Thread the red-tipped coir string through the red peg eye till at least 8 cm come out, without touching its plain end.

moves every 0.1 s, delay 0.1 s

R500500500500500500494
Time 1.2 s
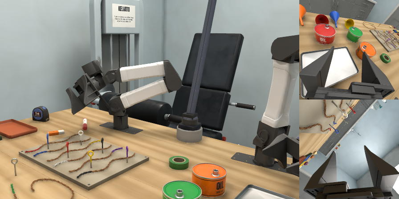C513 R434572517459522412565439454075 L572574413409534475465475590075

R498498498503500500500
R494496494508499499491
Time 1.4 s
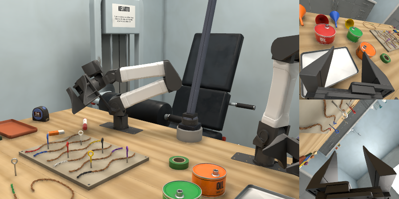C513 R434572517459523412565439454069 L572574413409534475465475590075

R490492490514499499500
R488490486517498500490
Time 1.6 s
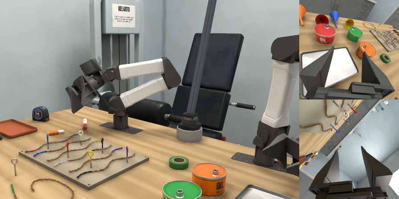C513 R433571516460529413564441451060 L572574413409534475465475590075

R487490485519498501500
R485491485520498500495
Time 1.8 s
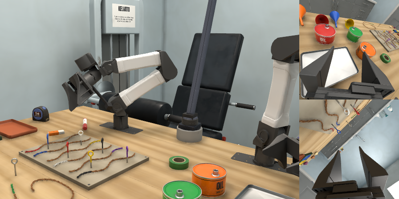C513 R431569513461539416565447446050 L572574413409534475465475590075

R485494486520498500500
R485498486520498500494
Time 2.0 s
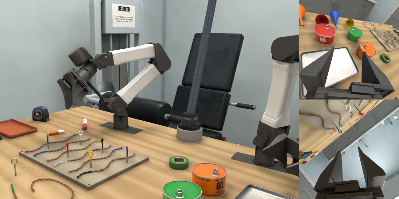C513 R428568510463549421566454440045 L572574413410534475465475590075

R485502485521498500500
R485503485521498500495
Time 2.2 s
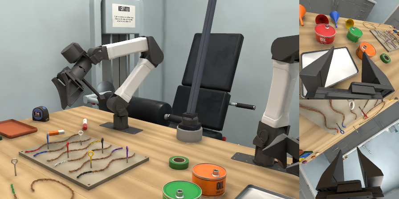C513 R425568507464560428566462436039 L572574413409534475465475590075

R485502485520498500500
R484501485520498500495
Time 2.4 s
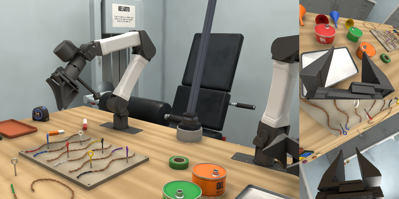C513 R422569504466569436567471432034 L572574413409534475465475590075

R484502484520497500500
R485503484520497501495
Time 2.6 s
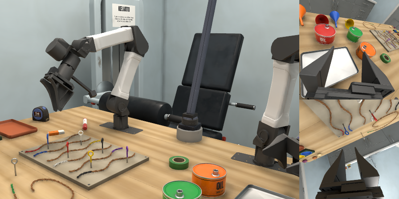C513 R419569501467577446568480429029 L572574413410534475465475590075

R486504485520497500500
R486504485521497500500
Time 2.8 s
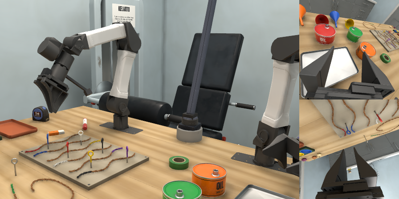C513 R416570498467583455569489429024 L572574413409534475465475590075

R486510486521497500500
R487519486520497500500
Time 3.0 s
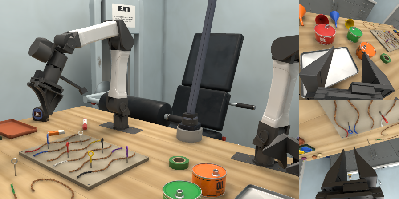C513 R413571495468589467570498429024 L572574413409534475465475590075

R488529487520497499500
R488534486519497499497
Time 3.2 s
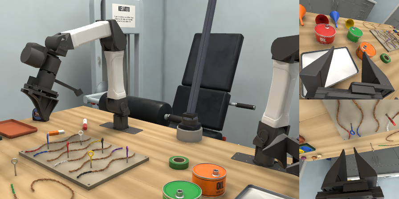C513 R410577492469593481572509431024 L572574413410534475465475590075

R490534487517498500500
R491531490516498500500
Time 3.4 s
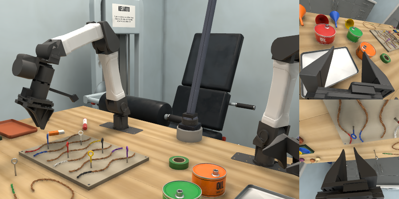C513 R408582490470595489572515432021 L572574413409534475465475590075

R492526492513498500500
R492522494511498500500
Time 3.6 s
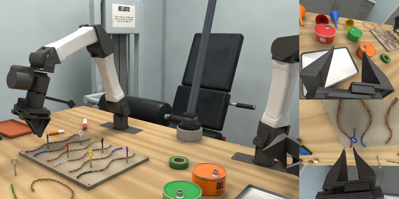C513 R406587488470595497573521435021 L572574413409534475465475590075

R495515496508499500500
hold
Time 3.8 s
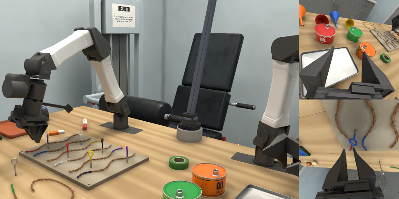C513 R405591487470595503573525437021 L572574413410534475465475590075

hold
hold
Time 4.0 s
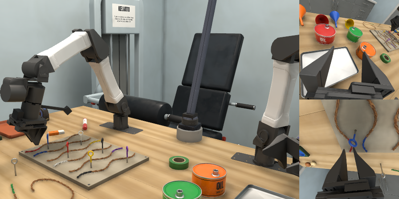C513 R405592487470595504573526437021 L572574413410534475465475590075

R497506495500497499495
R494512492499495497500
R497516494500495497500
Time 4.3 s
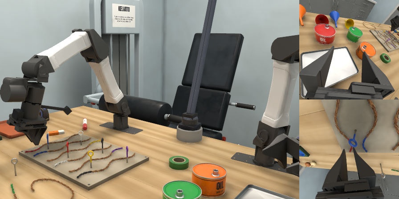C513 R404592487471595504574525438017 L572574413409534475465475590075

R500517499501497498500
R500514501
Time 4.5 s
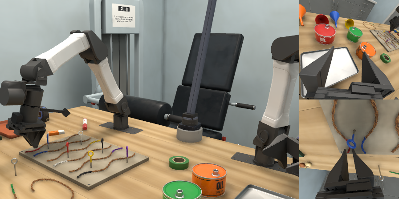C513 R404595486473596503577524441016 L572574413410534475465475590075

R501513503
R501512502501500498500
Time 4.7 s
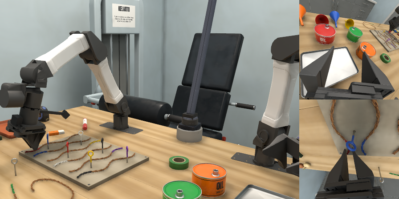C513 R404597485472596502577524441016 L571574413409534475465475590075

R501512502
R501512501
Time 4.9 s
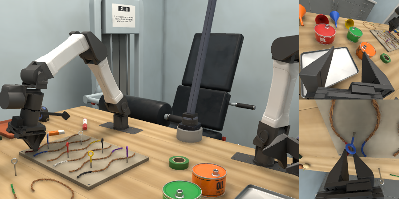C513 R404598486473596503577524441016 L572574413410534475465475590075

R501513501501499499484
R501514501
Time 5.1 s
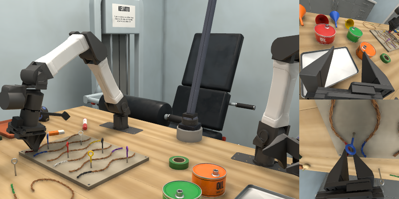C513 R404598486473596503577523441016 L572574413410534475465475590075

hold
R501513502501500498500
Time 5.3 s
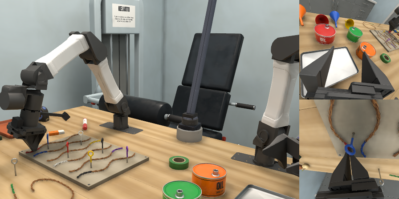C513 R404598485472596502577524441003 L572574413409534475465475590075

R501510502
R500495501500500499500
R500478501
